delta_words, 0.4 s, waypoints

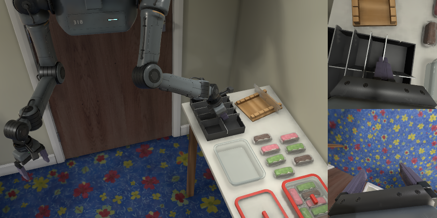R -525 1279 968, 12 99 -6, -59 2 -80, 94. L 276 1381 1342, 43 90 12, 27 -1 -96, 1. Base. Camera 1429, -1 70 71, 100 1 0

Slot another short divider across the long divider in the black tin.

R right 0 L tipaway 0 open 15 B500500500
